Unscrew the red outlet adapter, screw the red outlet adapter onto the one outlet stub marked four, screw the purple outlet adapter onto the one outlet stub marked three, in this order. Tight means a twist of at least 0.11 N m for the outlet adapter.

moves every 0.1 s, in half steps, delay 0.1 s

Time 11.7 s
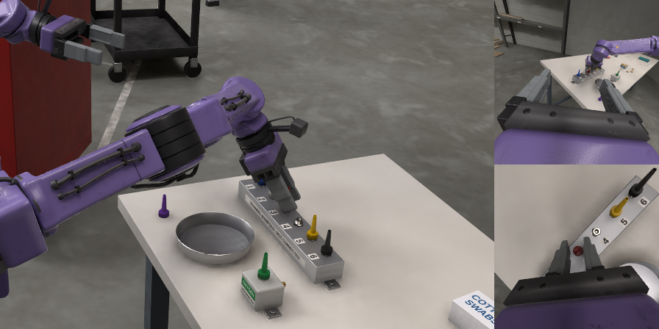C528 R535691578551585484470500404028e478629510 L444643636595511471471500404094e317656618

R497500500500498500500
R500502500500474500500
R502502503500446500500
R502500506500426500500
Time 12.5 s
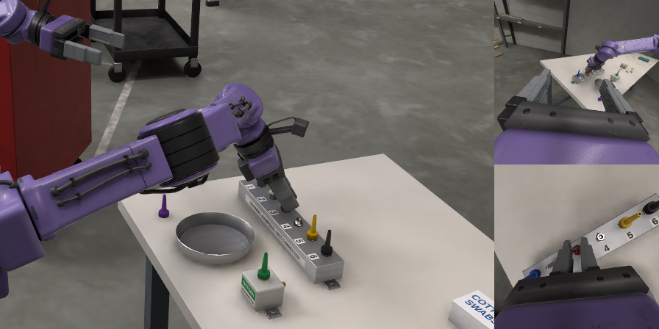C528 R535691579552585511521500402019e489624492 L444643635595510471471500404094e317656618

R497502507500408500500
R496502505500408500500
R496502505499408498500
R494502505499408498500
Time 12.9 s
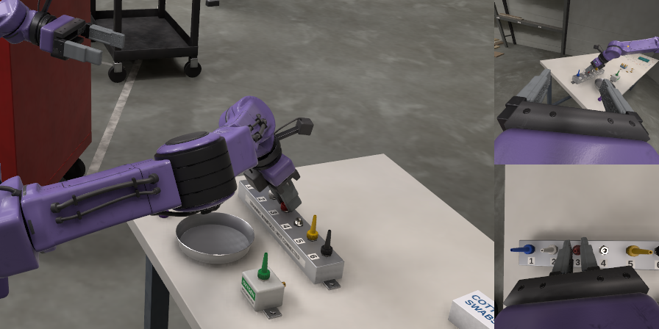C528 R534691581539585536568500426019e494627480 L444643635595510471471500404094e317656618

R495502504500408500500
R494502502500408500500
R494502502500408500500
R493502500499410498500
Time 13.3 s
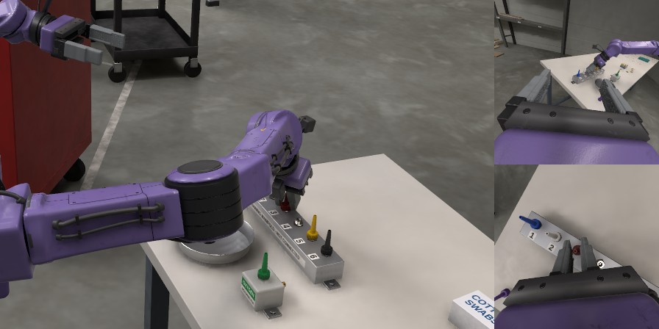C528 R533691581515585551596500472019e496634475 L444643636595511471471500404094e317656618

R493502500500408500500
R494502499500410500500
R494502499502422499500
R496502498502438499500
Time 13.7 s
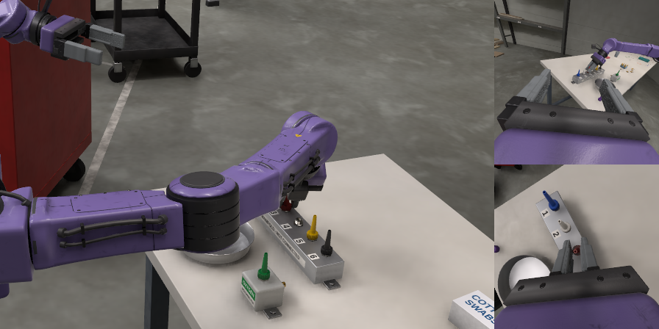C528 R532691581487585551597501524019e494638484 L444643636595511471471500404094e317656618

R497502500503462500500
R499502498503480500500
hold
hold
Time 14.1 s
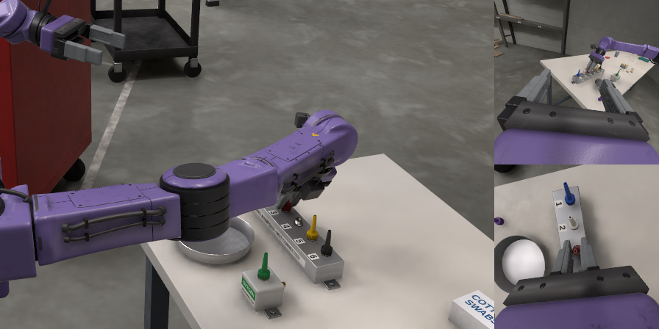C528 R531691581476585548590500544019e493640489 L445643636595511471471500404094e317656618

hold
R503502500499516498510
R504502499499536498509
R506500501499562498500
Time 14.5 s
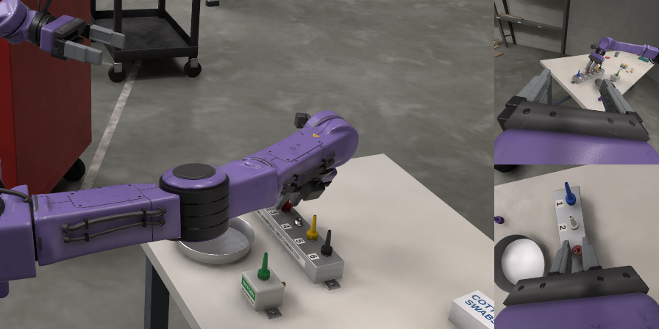C528 R531691581478585548591500541029e494639486 L445643636595511471471500404094e317656618

R507498500500582500500
R506496501503594500500
R507498500503600500500
R506498498503602500500
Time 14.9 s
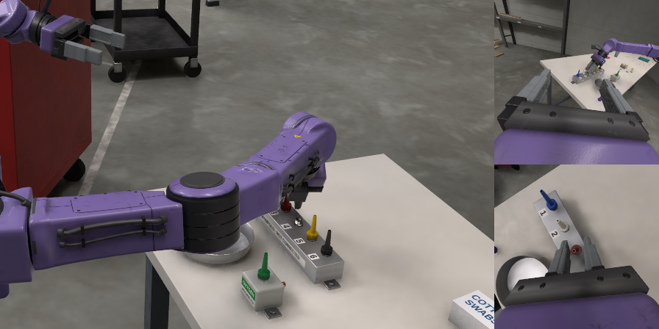C528 R533691581503585552600499495028e496635476 L445643636595510471471500404094e317656618

R506500498501602502500
R505498496501602502500
R505498496500602500500
R506498495500602500500
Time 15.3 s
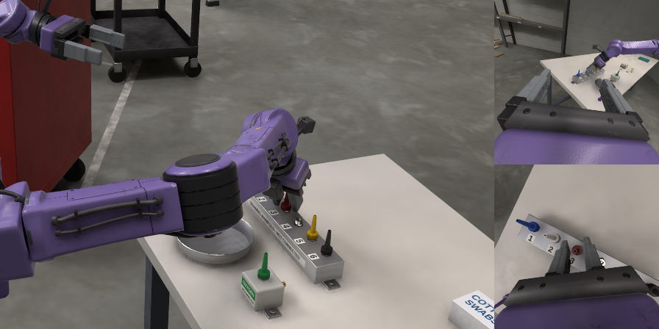C528 R534691581531585542580500440028e494626479 L445643636595510471471500404094e317656618

R505500494500602500500
R504498492500602500500
R503498490499604498500
R501498492499604498500
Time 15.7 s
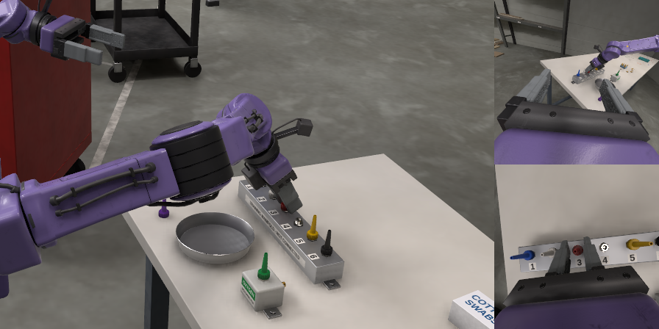C528 R535691580549585518534501406028e488623493 L445643636595511471471500404094e317656618

R500498493499600498500
R497500492500588500500
R495500494500570500500
R495500496500548500500
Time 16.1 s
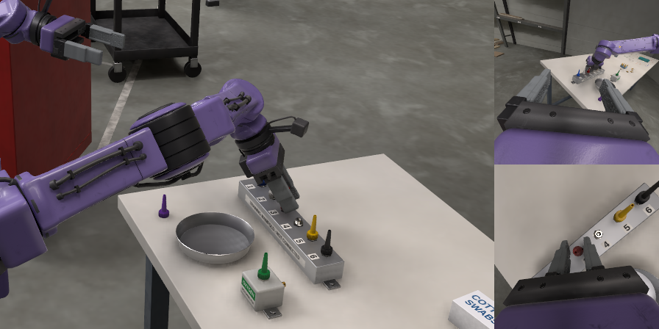C528 R535691579552585489479500402028e479627508 L444643636595511471471500404094e317656618

R496500498500526500472
R498500501500498500500
R501500502500472500500
R502500503500446500500
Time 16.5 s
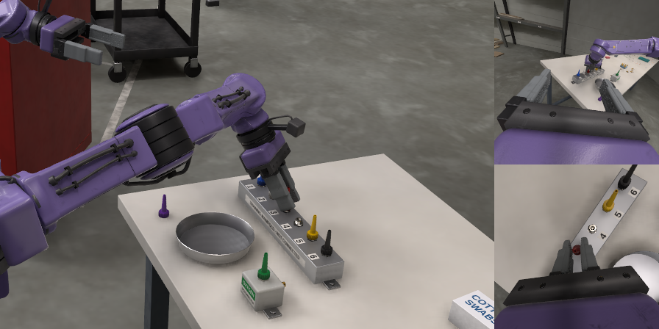C528 R534691578550585482466500406019e478628510 L444643636595511471471500404094e317656618

R502500506500426500500
R500500507500414500500
R500500507498410501500
R500500507498410501500
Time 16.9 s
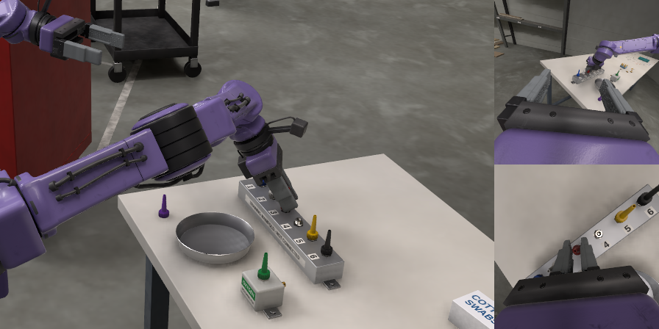C528 R535691579553585505508500400019e486623496 L444643635595510471471500404094e317656618

R497500507500410500500
R497500507500410500500
R496500505499408498500
R496500505499408498500
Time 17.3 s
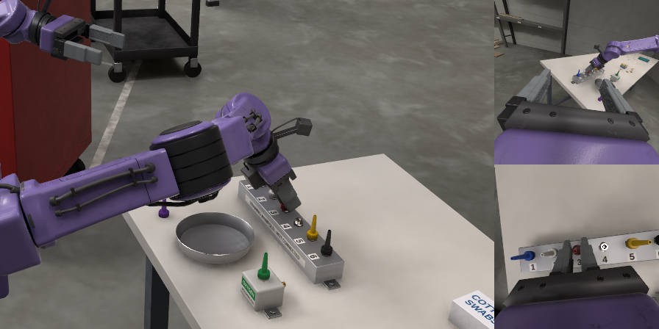C528 R534691580543585530557500418019e493624483 L444643635595510471471500404094e317656618

R494500505499408498500
R495500504500410500500
R494500502500410500500
R494500502500410500500
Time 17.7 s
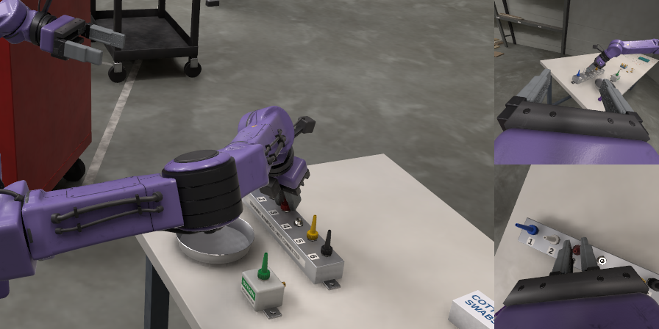C528 R533691581521585548591501459019e496631476 L445643636595511471471500404094e317656618

R494500502500408497500
R493500500502408499500
R494500499502410499500
R494500499502424499500
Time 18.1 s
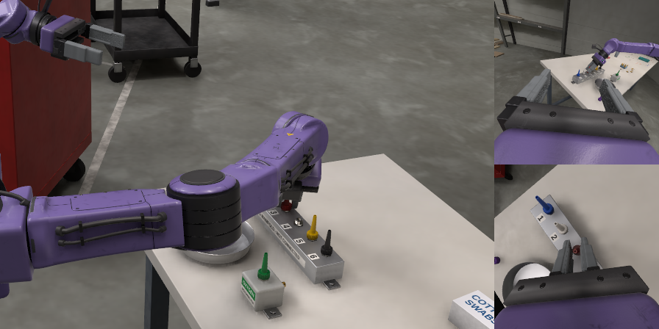C528 R532691581494585552599501511019e495637480 L445643636595511471471500404094e317656618

R496500498502440499500
R497500500502462499500
hold
hold
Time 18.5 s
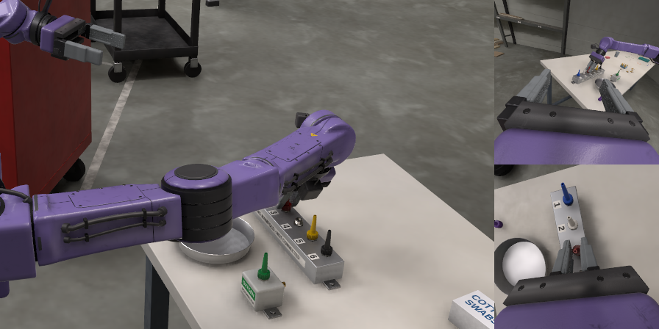C528 R531691581477585547590500543019e493639489 L445643636595511471471500404094e317656618

hold
hold
R503500500500518500510
R504500499500540500509
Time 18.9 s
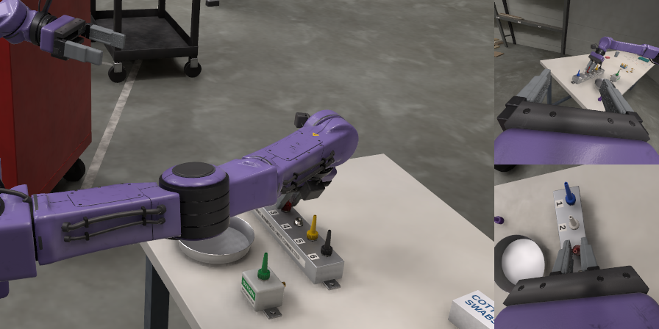C528 R531691581477585548590500543029e493639488 L445643636595511471471500404094e317656618

R507500500500570500500
R507498500502594499500
R507498500502608499500
R506498501503614500500
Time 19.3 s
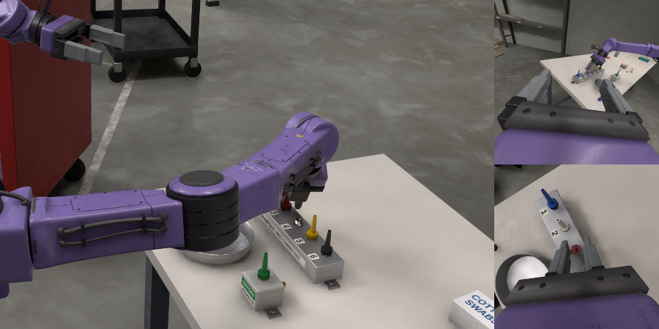C528 R533691581503585552600499496028e496635477 L445643635595511471471500404094e317656618

R506498498503614500500
R506498498503616500500
R506498495500616500500
R507498493500616500500
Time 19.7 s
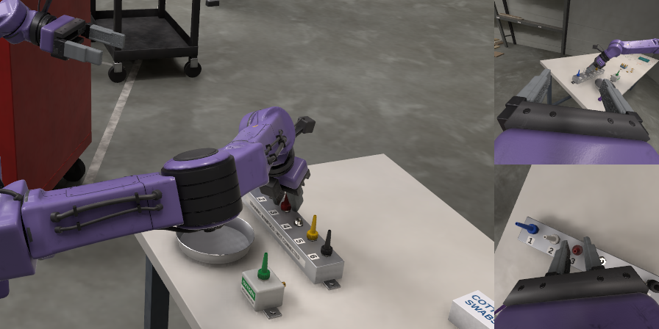C528 R534691581534585540576500435028e494625480 L445643636595510471471500404094e317656618

R507500493500616500500
R506500491499616498500
R503498490499618498500
R500498490499616498500
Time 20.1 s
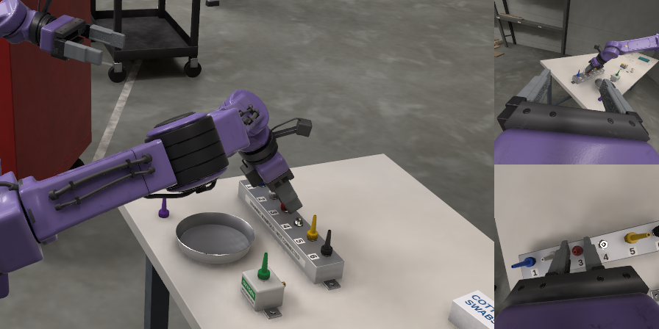C528 R535691579552585510519500402028e487622495 L445643636595511471471500404094e317656618

R497498492500600500500
R494500495500580500500
R493498497500554500500
R493500497500530500472
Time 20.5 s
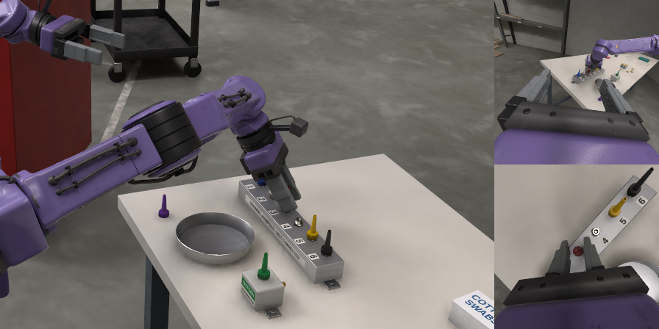C528 R535691578550585484469500405028e478628510 L445643636595511471471500404094e317656618

R499500498500500500500
R501500502500474500500
R501500504500446500500
R502500506500428500500
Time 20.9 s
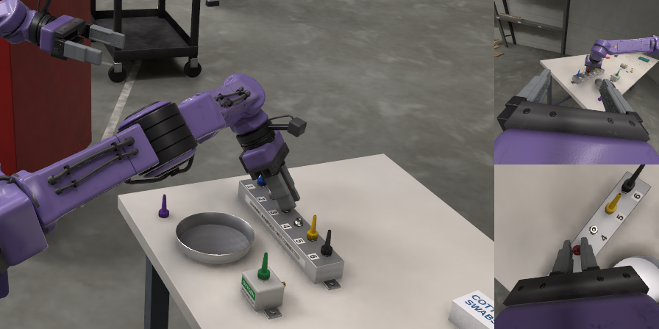C528 R535691578552585488477500403019e479626508 L444643636595510471471500404094e317656618

R500500507500416500500
R500500507498410501500
R497500507498408501500
R497500507500408500500
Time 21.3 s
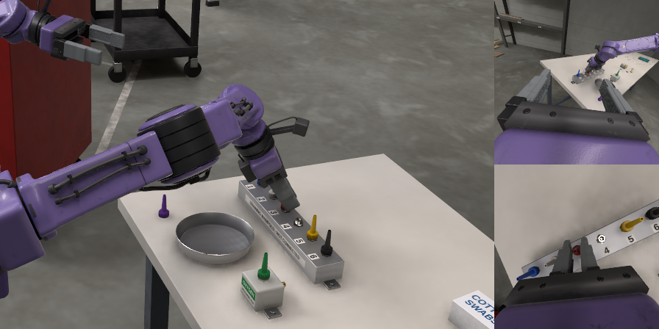C528 R535691580551585515528500404019e488622493 L444643636595510471471500404094e317656618

R497500507500410500500
R496500505500410500500
R495500506500410500500
R494500505500410500500
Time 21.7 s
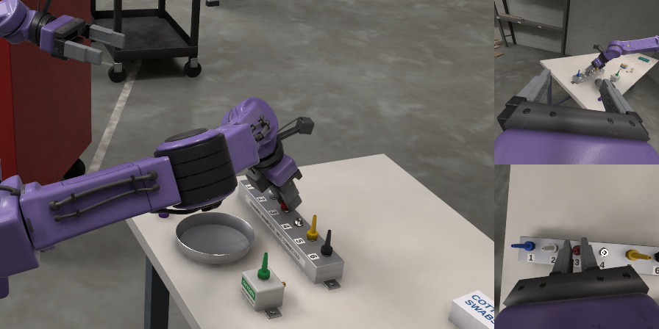C528 R534691581536585539573500431019e493625480 L444643636595510471471500404094e317656618

R494500502499410498500
R494500502499410498500
R494502502500410500500
R493502500500410500500
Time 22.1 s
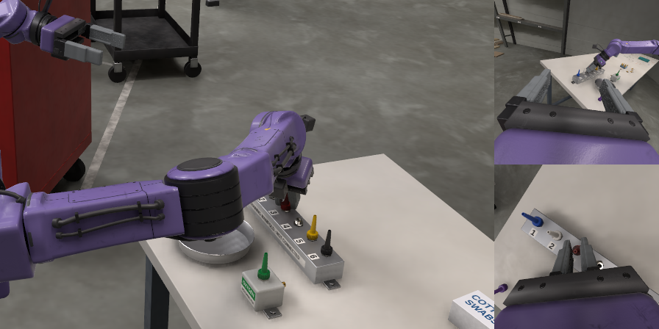C528 R533691581512585551597500478019e496632476 L445643636595511471471500404094e317656618

R493502500500410500500
R493502497500412500500
R494502499502422499500
R496500498502438499500
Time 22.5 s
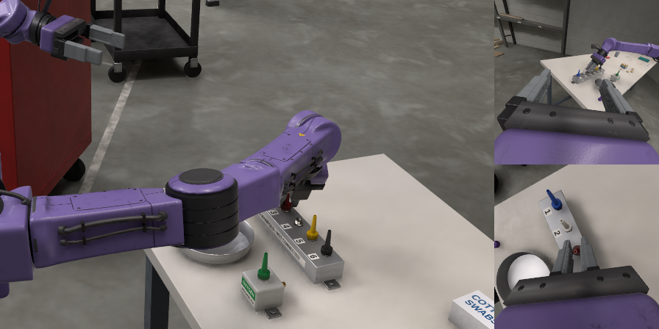C528 R532691581485585550596500528019e495638483 L444643636595511471471500404094e317656618

R499500498502462499500
R499500498
hold
hold
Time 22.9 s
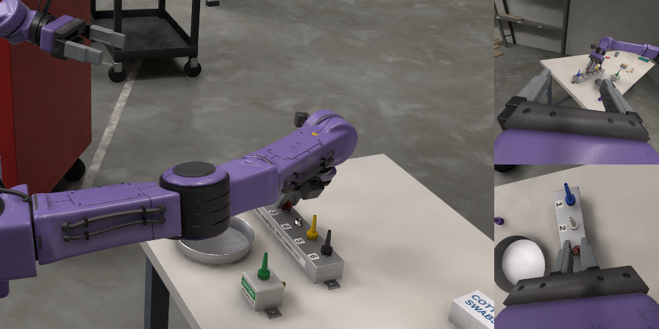C528 R531691581477585548590500544019e493639489 L445643636595511471471500404094e317656618

hold
R503502500500518500510
R504502499500540500509
R507500500500570500500
R507498500500592500500
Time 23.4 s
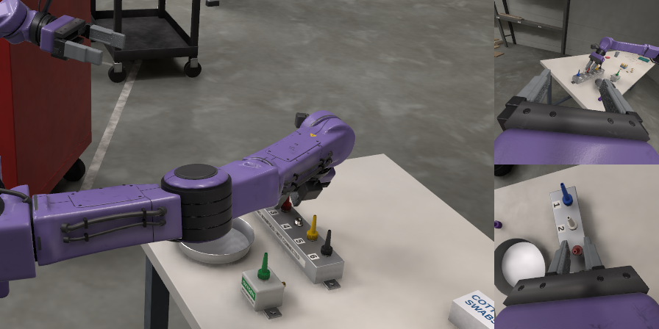C528 R532691581483585550595500531028e495638482 L445643636595511471471500404094e317656618

R507498500500606500500
R507498500503612500500
R506498498503614500500
R508498497503616500500
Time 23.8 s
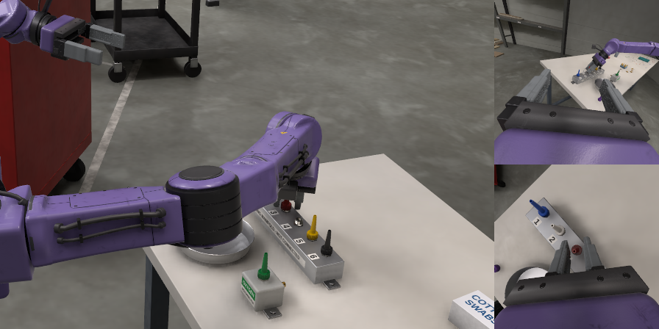C528 R533691581515585550596500472028e495630476 L444643636595510471471500404094e317656618

R506498495500616500500
R505498494500616500500
R505498494500616500500
R504498492500616497500
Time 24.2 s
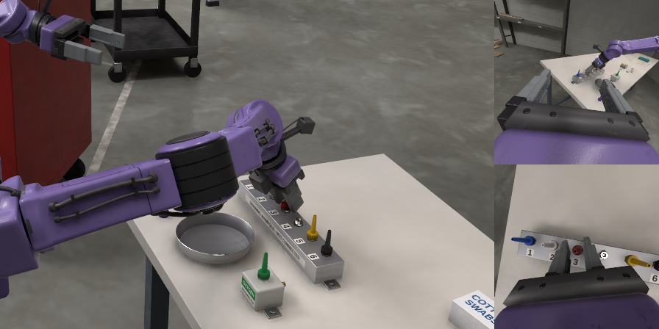C528 R534691580543585531558500418028e491622487 L444643636595511471471500404094e317656618

R503498490499618498500
R502498489499614498500
R499498491500600500500
R494500495500580500500
